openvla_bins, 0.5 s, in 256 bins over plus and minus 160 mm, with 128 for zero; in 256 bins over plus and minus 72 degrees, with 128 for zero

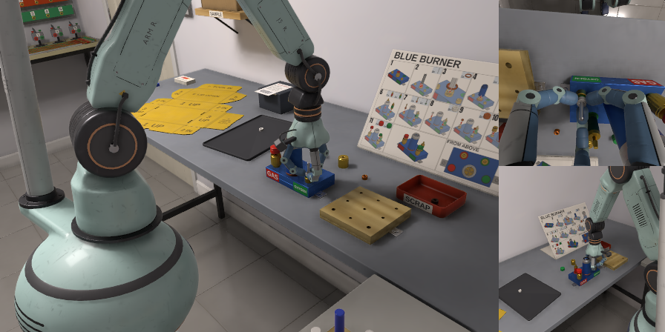R 140 25 1008, 8 88 46, -21 -44 87, 14, tips 0 -15 131, 13 8 131, -12 8 131. Base. Camera 1404, -9 -88 -46

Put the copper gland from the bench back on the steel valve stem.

127 122 125 128 128 128 44 128 126 128 129 129 129 126 129 129 128 128 128
